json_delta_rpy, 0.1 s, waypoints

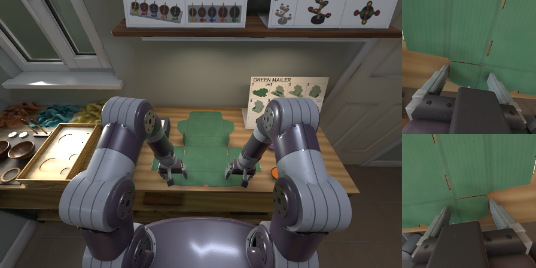R 368 -174 17, 4 7 -100, -1 -100 -7, 94. L 372 124 17, 4 -6 -100, -1 -100 6, 94. Base. Head 0 50. Camera 19 0 748, 64 0 -77, 0 -100 0

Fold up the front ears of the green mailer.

{"right": {"position": {"x": 0.2, "y": 7.0, "z": -0.3}, "rotation": {"roll": 0.1, "pitch": 0.0, "yaw": 0.0}}, "left": {"position": {"x": 0.5, "y": -7.5, "z": 0.5}, "rotation": {"roll": -0.2, "pitch": 0.1, "yaw": 0.0}}, "base": {"forward": 0.1, "left": -0.3, "turn_left": 0.0}, "head": {"pan": -0.2, "tilt": -0.1}}
